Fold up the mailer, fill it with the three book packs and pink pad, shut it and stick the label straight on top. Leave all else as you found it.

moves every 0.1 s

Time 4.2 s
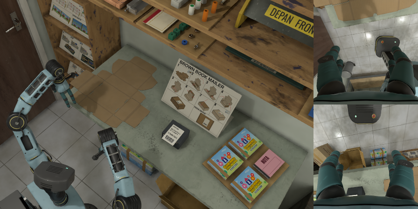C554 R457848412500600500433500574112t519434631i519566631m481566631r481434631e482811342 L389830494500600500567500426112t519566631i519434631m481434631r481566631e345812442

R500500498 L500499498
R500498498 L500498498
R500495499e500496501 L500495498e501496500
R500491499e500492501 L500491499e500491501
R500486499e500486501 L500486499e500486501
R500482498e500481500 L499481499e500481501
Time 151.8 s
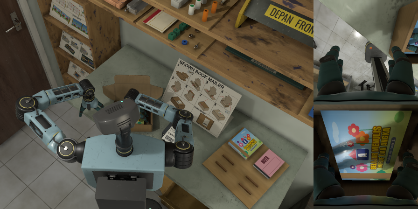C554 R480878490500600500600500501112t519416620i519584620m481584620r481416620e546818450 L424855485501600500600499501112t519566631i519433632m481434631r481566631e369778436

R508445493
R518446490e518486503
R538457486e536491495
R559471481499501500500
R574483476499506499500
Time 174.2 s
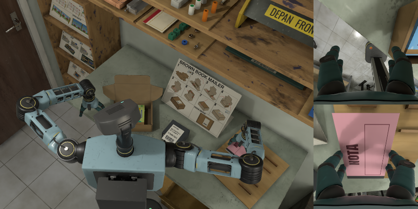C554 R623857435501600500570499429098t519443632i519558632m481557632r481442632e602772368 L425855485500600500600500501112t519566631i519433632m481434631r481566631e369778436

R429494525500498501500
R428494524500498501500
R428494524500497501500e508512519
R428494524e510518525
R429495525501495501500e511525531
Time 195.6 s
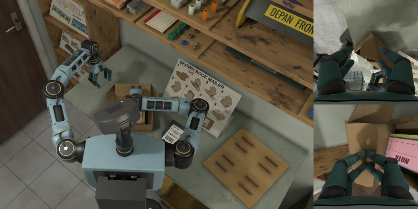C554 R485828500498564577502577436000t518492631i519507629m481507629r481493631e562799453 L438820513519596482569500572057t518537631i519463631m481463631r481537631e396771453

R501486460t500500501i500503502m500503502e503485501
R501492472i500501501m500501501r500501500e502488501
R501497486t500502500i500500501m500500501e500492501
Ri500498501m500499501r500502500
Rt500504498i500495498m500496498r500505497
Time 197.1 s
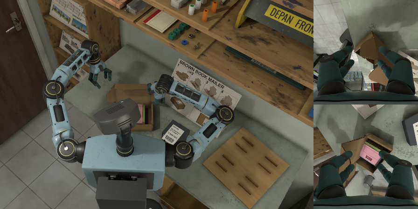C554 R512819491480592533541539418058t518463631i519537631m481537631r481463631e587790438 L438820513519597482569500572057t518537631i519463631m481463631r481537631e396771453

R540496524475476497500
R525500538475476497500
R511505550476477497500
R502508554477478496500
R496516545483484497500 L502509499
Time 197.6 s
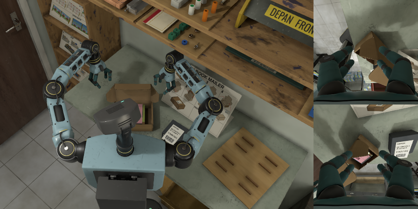C554 R520820508479597491569508428058t518463631i519537631m481537631r481463631e574787448 L439820513519597482569500572057t518537631i519463631m481463631r481537631e396771453

R491527530489491497500 L507522499
R490535519495496498500 L512533499
R490539514498499498500 L515537500
R492531510499500499500 L512530500
R495519505 L507518500
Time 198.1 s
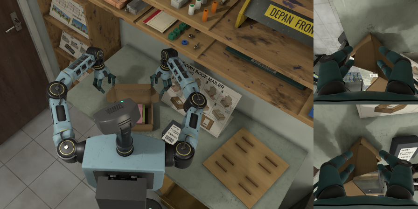C554 R517832515481596481573501432058t518463631i519537631m481537631r481463631e557789455 L443832514519596481569501572057t518537631i519463631m481463631r481537631e398776455

L502507499501499500500
R499502499
hold
hold
R489500498 L511500499
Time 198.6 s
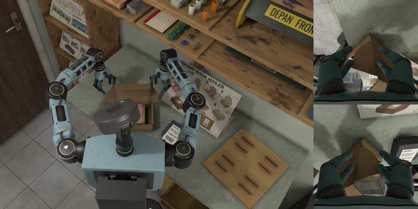C554 R516834516482597482573501431058t518463631i519537631m481537631r481463631e556790455 L443834514519597482568500573057t518537631i519463631m481463631r481537631e397776455

R479500497499501500500 L522500498499501500500
R472500493500501500500 L529500495500501500500
R472500489502500500500 L529500491502501500500
R475500484505500500500 L526499486505500500500
R480500480508500500500 L522500481508500500500
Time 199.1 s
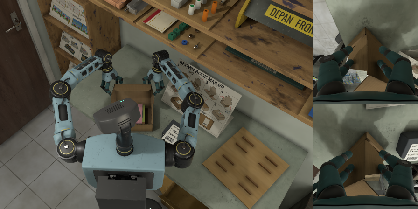C554 R506834513482597484572502431058t518463631i519537631m481538631r481463631e554791456 L454834512518597485569499572057t518537631i519463631m481461631r481537631e401776456

R487503474512500500500 L514502475512500500500m500502500
R493505469515500500500m500498500 L507505470515500500500e469486485
R498508466517500501500 L503507466517500500500m500503500
R500511464518500501500 L501510464518500499500
R500513465518500501500m500497500 L501513465518500499500m500503500
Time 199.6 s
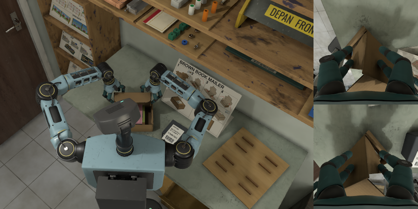C554 R504837501482598508572519433058t518463631i519537631m481538631r481462631e570795450 L457837500517598508569482570057t518537631i519463631m481462631r481538631e389770450

R500516466518500501500 L501516466518500499500
R499519469518500501500 L501519469518500500500m500503500
R499522471518500501500r500501500 L501522471518500500500
R499525473518500500500m500497500 L501524473518500500500m500503500r500499500
R500525476517499500500r500502500 L501524475518501500500m500503500e495501497
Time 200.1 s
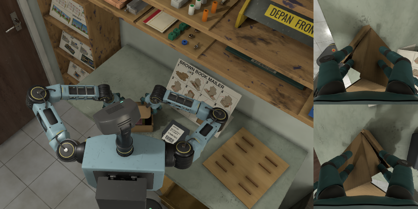C554 R504846490481592534572536441058t518463631i519537631m481538631r481461631e583799440 L457846489517593534569464563057t518537631i519463631m481462631r481539631e381769444

R499518483512499500500 L502517482513501500500r500498501
R499509490 Lr500497501
Rm500496500r500503500 L501503496m500504500
Rr500503501 L500502499500500500500
L500501499
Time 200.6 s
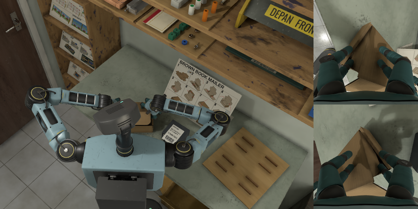C554 R504849487480589541572542445058t518463631i519537631m481538631r481462631e586802437 L457849486518589542569459559057t518537631i519463631m481462631r481537632e380769444

hold
R507498501r500503500
R518494504m500495500 Lm500505499r500497499
R524481504498504500500
R521462499495510500500e508480496
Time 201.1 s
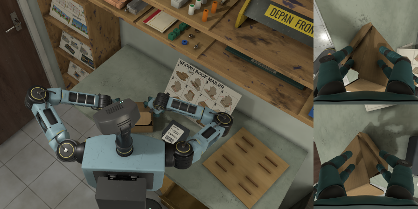C554 R509846488481589540571541443058t518463631i519537631m481534631r481465631e588800435 L457849486518589542569459559057t518537631i519463631m481463631r481538631e380769443

R511453492492516500500m500501500r500499500
R498455487489522500500m500503500
R486467484486526500500r500498500 Lr500497500
R477480484485529501500
R472490483484531501500
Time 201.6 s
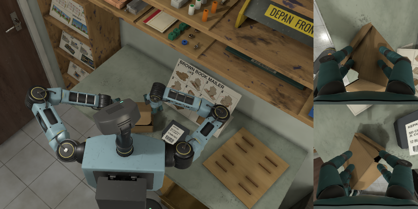C554 R506832483492595529546529416058t518463631i519537631m481536631r481463631e583793441 L457849486518589541569459559057t518537631i519463631m481463631r481538631e380769444

R470495482483532500500 Lm500504500
R469497482483532500500
R468498482484531500500e461495523
R466503485487525501500e466491518
R462512492492516501500e465492516 Lr500496500
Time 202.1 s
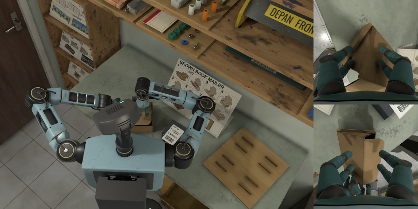C554 R493832476500600509507509401058t518463631i519537631m481537631r481463631e567791451 L457849486517589541569459559057t518537631i519463631m481463631r481538631e380769444

R464521498
R472530502
R482528503 Lm500504501r500496501
R492519502 Lr500495501
hold
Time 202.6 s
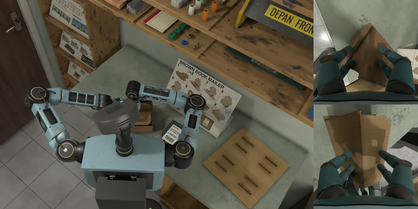C554 R483841477500600506503506400058t518463631i519537631m481537631r481463631e557793455 L457849486518589541569459559057t518537631i519463631m481463631r481538631e380769444

hold
hold
hold
R501503499501500500500 L489496502m500504499r500495499
R501506500502500500500 L478492506500501501500
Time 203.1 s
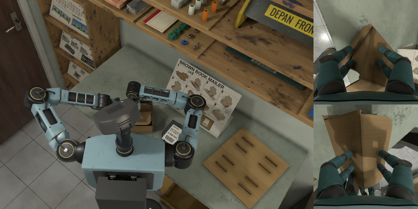C554 R484843477500600507503507400058t518463631i519537631m481537631r481463631e558793455 L455848487518589541570459559057t518537631i519463631m481464631r481536631e380769443

R501507500 L477483517498506504500m500503499
R500504499502500500500 L484478528497512508500m500499500r500499500
R501502499 L499485538495519512500m500497500r500503500
L511499544494524515500
Rm500501500 L520510547493528516500r500503500
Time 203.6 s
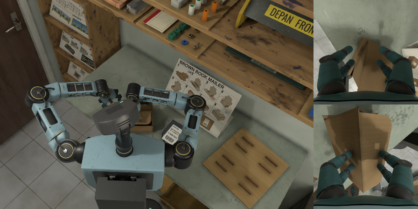C554 R483844477500600509503509400058t518463631i519537631m481537631r481463631e558794455 L452844500513594532586474544057t518537631i519463631m481464631r481535631e381767444

L524515547493528516500
Rt500501500 L527521543494527514500m500499500
L529527540495524513500
L531533537496521512500
L530536534496519511500
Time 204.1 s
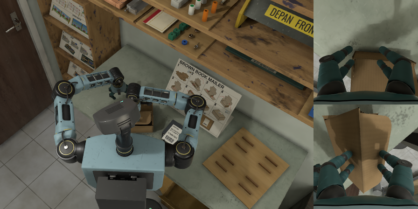C554 R484844477500600509503509400058t518463631i519537631m481537631r481463631e558794455 L462855518502598519599495512057t518537631i519463631m481463631r481536631e405776457

L523539521498513507500
L513541508
L504538496
R499501498501500500500m500499500 L500532491
R499502498506500500500r500501500 L500521490
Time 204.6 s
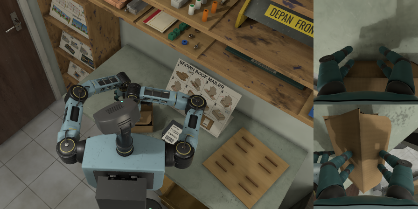C554 R484844477500600510503510401058t518463631i519537631m481538631r481462631e558794455 L466870521499599517600500503057t518537631i519463631m481463631r481536631e417787460

R500504497511500500500r500501499 L500511491
R500505498516500500500
R500506499517500500500
R500508500517500500500i500499500
R500509501516500501500r500500501
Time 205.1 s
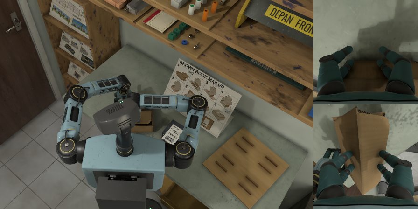C554 R484846477500595531503531405058t518463631i519537631m481537631r481463630e560794454 L467872519499598517600500503057t518537631i519463631m481463631r481536631e416788460

R500511502515500500500
R500512502513499500500
R500512503512499500500
R500513502511500500500
R499513501509500500500
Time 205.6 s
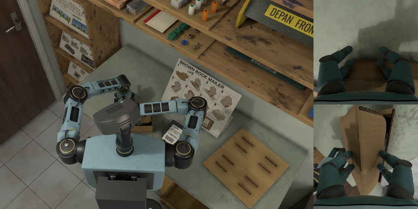C554 R484851479499588548503548412057t518463631i519537631m481537631r481463631e560796454 L467872519499598517600500503057t518537631i519463631m481463631r481536631e416788460

R499513499i500500499
R500512498499500500500t500499500
R500511498493500500500r500500499
R500508499492500500500i500499500
hold
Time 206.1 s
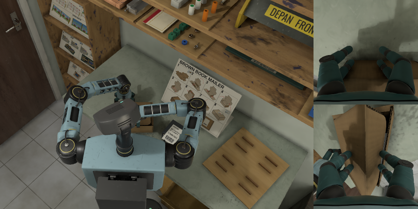C554 R484855479499589545503545411060t518462631i519538630m481538631r481462631e560798454 L467872519499598517600500503057t518537631i519463631m481463631r481536631e416788460

Rt500501500i500498500r500502500
Rt500505500i500492500m500493499r500507500
Rt500507500i500490500m500490499r500510500
hold
Rm500494500
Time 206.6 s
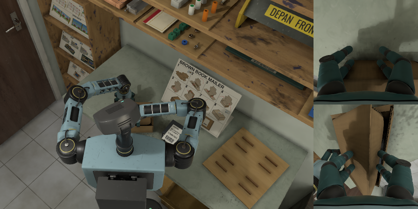C554 R484856479499590544503544410052t518465631i519533631m481533631r481465631e560798453 L467872519499598517600500503057t518537631i519463631m481463631r481536631e416788460

hold
R500498494498500500500t500503500i500497500m500498500r500505500
R500495486495500500500t500501500i500499500m500499500r500503500
R500492479493500500500i500501500m500501500r500502500
R500491476492500500500t500499500i500502500m500502500r500501500
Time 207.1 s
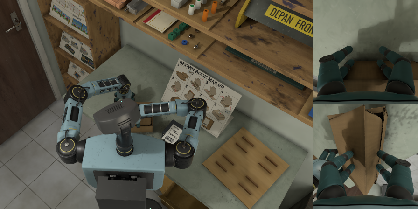C554 R484854475499592540503540408052t518464631i519533631m481533631r481464631e560798453 L467872519499598517600500503057t518537631i519463631m481463631r481536631e416788460

R500496478493500500500t500503500i500498500m500499500r500504500 L500491500
R500506482i500498500r500504500 L499478504e502490500
R500514487t500503500i500499500m500499500 L499467506e502485500
R500519490r500503500 L499461508
R500520492m500501500r500502500e499508499 L490465504500497500500
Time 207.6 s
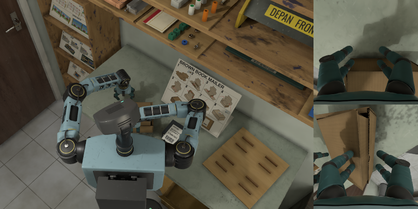C554 R484858469499594535503535406050t518465631i519532631m481533631r481465631e560800453 L466862522500598518600500503057t518537631i519463631m481463631r481536631e416783460

R500520493i500501500e499507499 L475472498500493500500
R500519495e499506499 L461480493500488500500
R499517496t500499500i500504500m500503500r500499500 L453485490500486500500
R500513497 L451487489499485500500
L451487489499485500500
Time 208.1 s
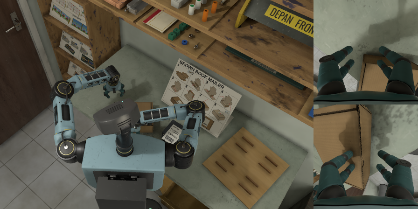C554 R484865467499594535503535406055t518464631i519535631m481535631r481464631e560803453 L450854519497598518598499520057t518537631i519463631m481463631r481536631e403776457

R500494499 L461490490499488501500
R500477499 L476494493
R500463500
R501456499t500499500i500501500m500501500r500499500
R501464499 L500499499500499500500
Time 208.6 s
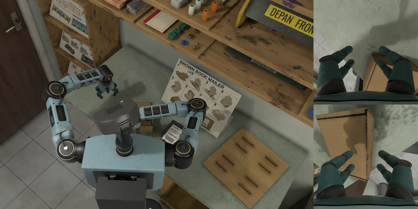C554 R484854467499594535503535406056t518464631i519536631m481536631r481464631e560799453 L442852517495598517596500528057t518537631i519463631m481463631r481536631e396773454

R501478499i500501500m500501500
R500490499
hold
hold
hold
B500501499
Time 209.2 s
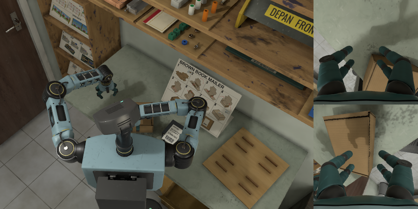C554 R484850467499594535503535406057t518463631i519536631m481536631r481463631e560796454 L442852517495598517596500529057t518537631i519463631m481463631r481536631e396773454

B497504492
B491510479
B486517464
B482523452
B478528442
